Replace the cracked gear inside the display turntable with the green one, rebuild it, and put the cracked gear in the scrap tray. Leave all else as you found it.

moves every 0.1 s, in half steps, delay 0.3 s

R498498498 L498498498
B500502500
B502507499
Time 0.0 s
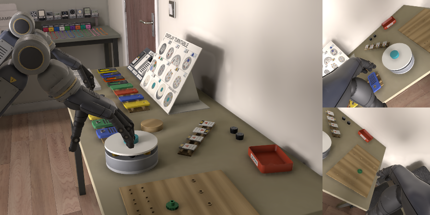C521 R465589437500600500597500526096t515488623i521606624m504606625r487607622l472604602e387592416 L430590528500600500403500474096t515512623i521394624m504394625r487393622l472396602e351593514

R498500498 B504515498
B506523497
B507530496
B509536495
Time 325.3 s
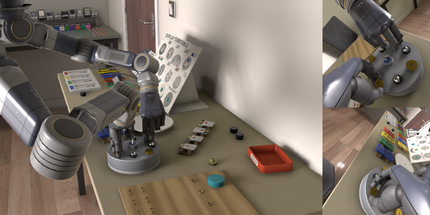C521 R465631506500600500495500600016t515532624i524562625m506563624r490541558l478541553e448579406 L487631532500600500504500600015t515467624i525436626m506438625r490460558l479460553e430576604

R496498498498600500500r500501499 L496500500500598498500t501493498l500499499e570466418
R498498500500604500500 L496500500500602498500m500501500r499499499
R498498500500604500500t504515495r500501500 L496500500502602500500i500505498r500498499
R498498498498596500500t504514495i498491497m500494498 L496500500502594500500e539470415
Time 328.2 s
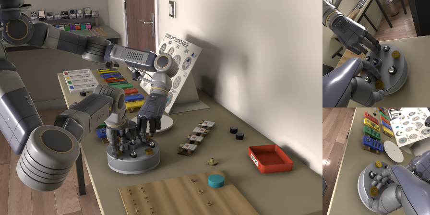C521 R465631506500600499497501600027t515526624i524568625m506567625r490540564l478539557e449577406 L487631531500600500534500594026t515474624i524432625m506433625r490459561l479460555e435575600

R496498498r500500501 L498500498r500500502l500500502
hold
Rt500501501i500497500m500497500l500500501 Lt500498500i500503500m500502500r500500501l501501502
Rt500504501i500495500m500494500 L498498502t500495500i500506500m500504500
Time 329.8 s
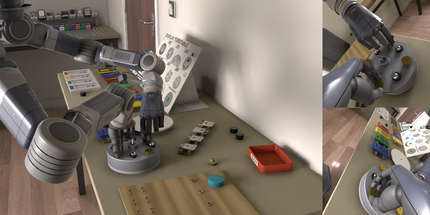C521 R465631506500600500503500600015t515532624i523562625m506562625r490540561l479540555e447579405 L486631532500600500506500600015t515468624i524437626m506439624r490460563l479461557e430577604

R498498498500570498500 Lt502486495l500500498
R500498498500560498500r500501498l500501498 Lr500499497l500499498
R500498498500552500500 Lt502483495i498513496m499506498l500499498
R500498498498544500500 Lt502481494i498514496
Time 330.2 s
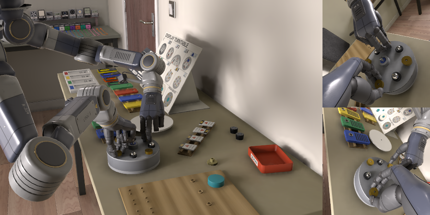C521 R465631506499600500556500583015t513532624i524562625m506562625r490540559l479540553e438592408 L486631532500600500506500600015t515468624i524437626m506439624r490460559l479460554e431577604

R500498498498538498500t507520493i498490496m499488495r499501499l500501499 Lt503479493i498515495m499508497r499499499l500499499
R500498498500526498500 Lm500507497
Lt503480493r500499499l500499499
Rt508520493i498490497r500501499 Lt503481493r500498499
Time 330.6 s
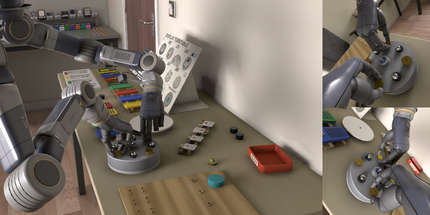C521 R464631507499600500582500557014t512533624i524562625m506563625r490541557l479541552e434601416 L486631532500600500506500600015t515468624i524437626m506439624r490459557l479459552e431577604

R500498496498500500500
hold
Rt509520493
Rt508517494i497491497m500490496r500501500 Lt502484495i498512496m500505498
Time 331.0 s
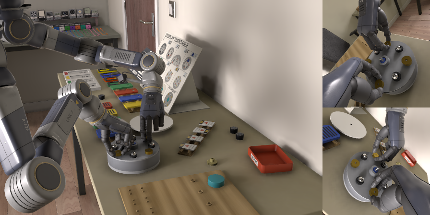C521 R464631507500600501586500550014t512533624i524561625m505562625r490542556l478542551e433602418 L486631532500600500506500600014t515468624i524437626m506439624r490458556l478458551e431577604

Rt503507498i499496499m500496499 L498498500t501493498i499505498m500502499
R500496498t500499500i500501500m500501500r500499500 Lt500501500i500499500m500499500
Rt499498500i500502500m500502500r500499500 L498496500t500502500i500498500m500498500
R500496498t500497500i500503500m500503500 Lt500503500i500497500m500497500
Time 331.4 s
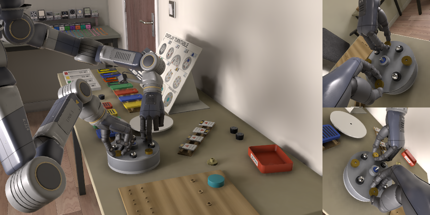C521 R464631506500600500586500550014t513533624i524562625m505562625r490543556l478542551e433602418 L486631532500600500506500600015t515468624i524437626m506439624r490457556l478458551e431577604

Rt500497500i500504500m500504500 Lt500504500i500497500m500497500
Rt501495500i499505500m500504500r500500503l500500502 Lt500505500i499496499m500495500r500502504l500501503
Rt502496500r500499504l500499503 Lr500501504
Ri499502500m501502500r500497505l501498506 Li499499499r500502507l501502506
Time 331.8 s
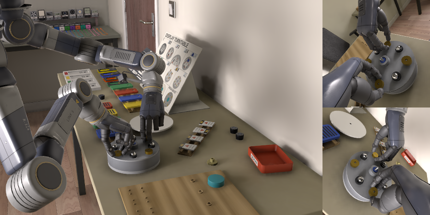C521 R465630506500600500587500550020t512530624i525565625m505565625r490542556l478542551e434602418 L486631532500600500506500600020t515470624i525434626m506436625r490457556l478458551e431577604

Rt502498500r500499506 Ll500501503
Rl500500503 Li500501500r500500504
Rr500501503l500500502 L498492498r500500502l500500502
Rr500500502l500500502 L498476498r500500502e504484506
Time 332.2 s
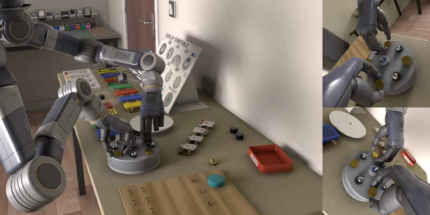C521 R465630506500600500586500550028t514526624i524569625m506569625r490540561l478540555e434602418 L486631532500600500506500600028t515474624i523431625m506432625r490459561l478460555e431577604

Rr500500502 L498464506498494500500
R498498500 L498464520496484502500r500500502l501500502
L497472534496474504500
L497482544494468504500
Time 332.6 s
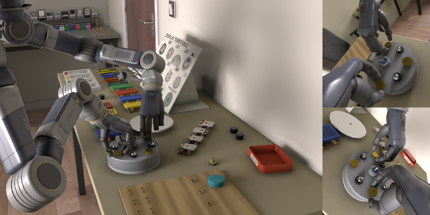C521 R465630506500600500586500550029t515525624i524569625m506569625r490540565l478540558e434602418 L487627532500600500505500600028t514475624i524431625m506431625r490459565l478460558e431574606

R498492500 L498490546494466504500
R498476500 L496494546494464504500e454504530
R503464508502500500500 L495496544494464504500e452504528
R514464527504504502500 L496498546494464504500e454506522
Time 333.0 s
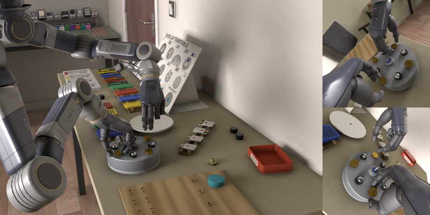C521 R465630506500600500586500550029t515525624i524569625m506569625r490540566l478540559e434602418 L486622540498600496485503599028t514475624i524431625m506431625r490459566l479460559e422575612

R528472550508508503500 L496500546494464504500e453508520
R540484575512510505500 L498500546494464504500e455508518
R549492590517512507500 L496500546494466504500e457508513
R552498594519514507500 L496500546494466504500e457506511
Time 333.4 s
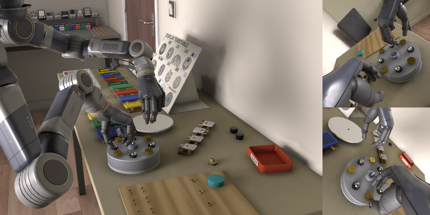C521 R467623511499600502587500548029t515525624i524569625m506569625r490540566l478540559e440602425 L486622550496599491458506591028t514475624i524431625m506431625r490459566l479460559e412576618

R552500594519514507500 L495500544492464505500e457504511
R552500594517514507500 L495498544494464504500e459504509
R553500592516514505500 L495498544494466504500e462504507
R553502592518514505500 L495498544494466504500
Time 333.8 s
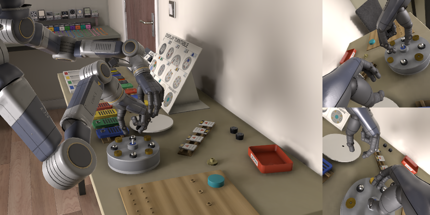C521 R478622531494599514592500540029t515525624i524569625m506569625r490540566l478540559e450600441 L486622560495599485435509576028t515475624i524431625m506431625r490459566l479460559e401578621

R549510586518514505500 L495498544494464504500
R540524569514512505500e510484551 L495498544494464504500
R528536546510508501500e503492534 L495500544494464504500
R516544521506504500500e493506515 L495498544494464506500
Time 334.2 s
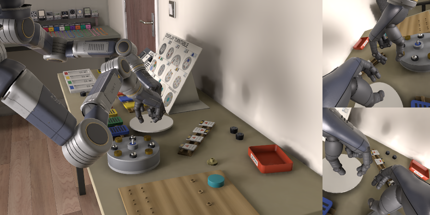C521 R490622552491596527595500531029t515525624i524569625m506569625r490540566l478540559e455595457 L485622570497598479417509555028t515475624i524431625m506431625r490459566l479460559e392579622

R504540504e490510503 L495498543494466506500
R500522496 L495498543494466504500
L495500544494464504500
L495500544494464504500
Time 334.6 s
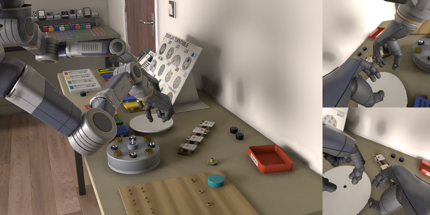C521 R495630561490594532597501526029t515525624i524569625m506569625r490540566l478540559e455595461 L485622581499596474405507530028t515475624i524431625m506431625r490459566l479460559e385579623

L495502544496466504500e480496502
L495506544496466504500e482496501
R500498496 L495512543494464504500
L495522539494468504500
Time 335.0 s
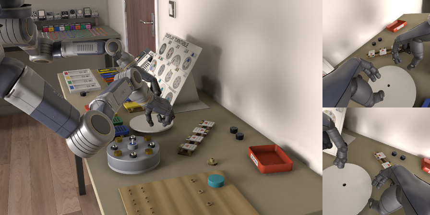C521 R495632561491594533597500526029t515525624i524569625m506569625r490540566l478540559e454595461 L484622591503595469400504503028t515475624i524431625m506431625r490459566l479460559e379579623

L496532530496474504500
L497540516
L498536504500496500500
L498518498
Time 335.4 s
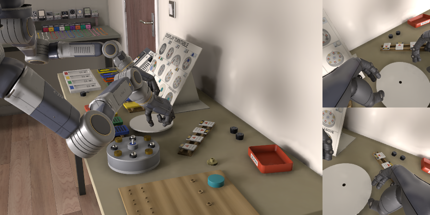C521 R495632561491594533597500526029t515525624i524569625m506569625r490540566l478540559e454595461 L484626600508594467402500478028t515475624i524431625m506431625r490459566l479460559e376581621

hold
hold
hold
hold
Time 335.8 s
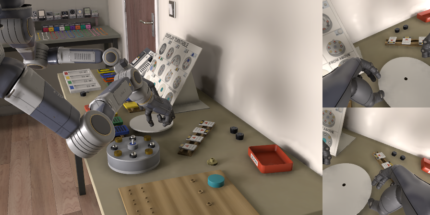C521 R495632561491594533597500526029t515525624i524569625m506569625r490540566l478540559e454595461 L484632601509594467403500474028t515475624i524431625m506431625r490459566l479460559e376584620

L500496498
R500498498
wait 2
Lm500500501
Lt501503501i500496501m500502499
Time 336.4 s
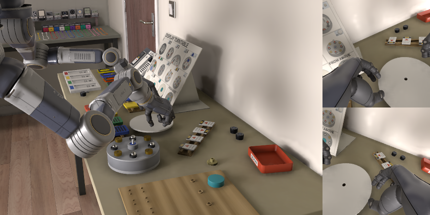C521 R495632561491594533597500526029t515525624i524569625m506569625r490540566l478540559e454595461 L484632601509594467403500475028t515475624i524431625m506431625r490459566l479460559e376584620

Lt500513502i498485503m499514490
Lt500526501i496472501m499524471
Lt500532499i493470498m500521459
Lt500526497i494478496m501511462
Li495489497m501500479
Lm501500490
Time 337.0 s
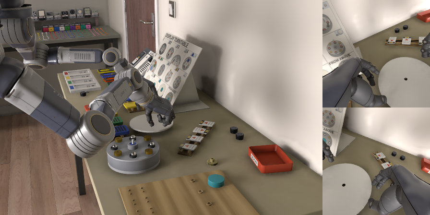C521 R495632561491594533597500526029t515525624i524569625m506569625r490540566l478540559e454595461 L484632601509594467403500475052t515497626i520406627m505454598r490459566l479460559e376584620

hold
Lm500501498
Rt500498501i499504501m500498499
Rt500488502i498515502m499486489
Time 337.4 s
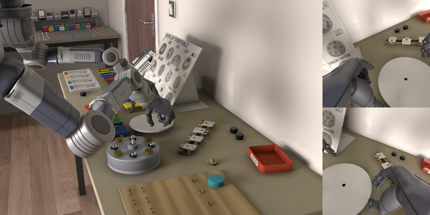C521 R495632561491594533597500526029t515525624i524569625m506569625r490540566l478540559e454595461 L484632601509594467403500475072t515512623i515394624m506456575r490459566l479460559e376584620

Rt500475502i495527501m499476471
Rt501469499i494529498m500478458
Rt500474497i494522496m501488462
Ri496512497m501499479
Rt500493498m500500491
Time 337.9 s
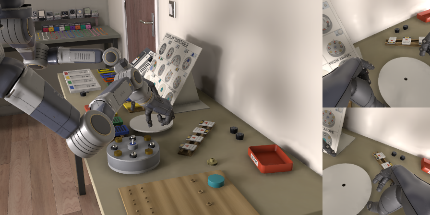C521 R495632561491594533597500526046t515508627i521589628m505550606r490540566l478540559e454595461 L484632601509594467403500475072t515512623i515395624m506456575r490459566l479460559e376584620

Rm500500497
hold
R494510502m500500499 L496510496
R489524509 L492526495e496506496
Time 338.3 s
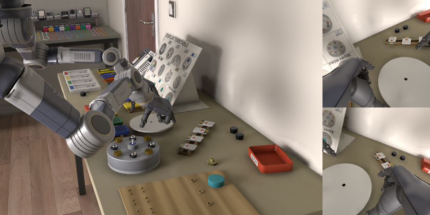C521 R495632561491594533597500526071t515488623i516605624m506544576r490540566l478540559e454595461 L484632601509594467403500475072t515512623i515395624m506456575r490459566l479460559e376584620

R487532509 L490534497
R490532505 L494532498
R494526502 L497524492
R496516506 L501514490
